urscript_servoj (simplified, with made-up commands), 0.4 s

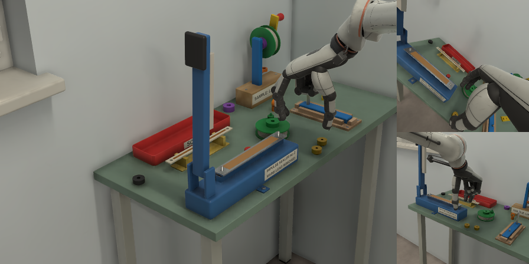R joints 58 0 109 19 59 -82, 428 -370 116, -1 0 -100, 99 -16 -1, 93, tips 22 9 177, 33 121 178, 9 125 178, -14 57 94, -30 55 84. Torso joints 271. Camera 23 1018 831, 40 -79 -46, -90 -43 -4
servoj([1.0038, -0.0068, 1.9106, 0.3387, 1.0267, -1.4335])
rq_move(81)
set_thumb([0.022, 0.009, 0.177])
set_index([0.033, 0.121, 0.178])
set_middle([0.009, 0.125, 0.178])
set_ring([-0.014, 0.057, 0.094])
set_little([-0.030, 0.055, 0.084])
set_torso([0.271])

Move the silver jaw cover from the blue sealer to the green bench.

servoj([0.8898, -0.0782, 1.9869, 0.3197, 0.9214, -1.2535])
rq_move(142)
set_thumb([0.022, 0.026, 0.177])
set_index([0.033, 0.106, 0.178])
set_middle([0.009, 0.109, 0.178])
set_little([-0.031, 0.056, 0.084])
